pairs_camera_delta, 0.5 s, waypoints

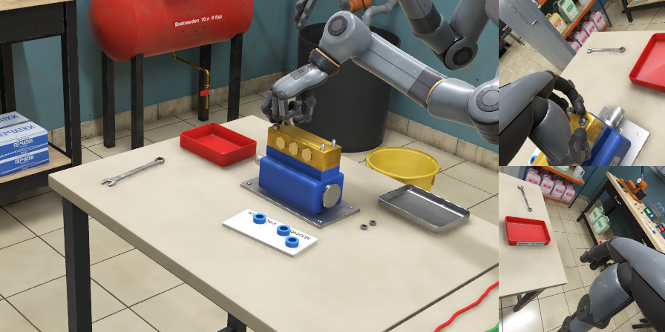R 179 -334 1959, -5 90 43, -100 -6 0, 96, tips 17 -13 122, 29 106 123, 6 107 125, -18 107 121. L 78 -85 1702, -5 90 44, 95 -9 29, 8, tips 14 -29 107, 25 -62 109, 6 -44 69, -13 -40 61. Base. Camera 787, 5 -90 -43

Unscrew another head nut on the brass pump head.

R: position x=+0 y=+0 z=+1 | L: position x=-2 y=-1 z=+2 rotation rx=-0.6 ry=+8.6 rz=+4.1 grip=+1 thumb thumb_x=+3 thumb_y=+0 thumb_z=+0 index index_x=+0 index_y=-3 index_z=+0 middle middle_x=+0 middle_y=+0 middle_z=+5 ring ring_x=+0 ring_y=+0 ring_z=+6 | base forward=+0 left=+0 turn_left=+0.0
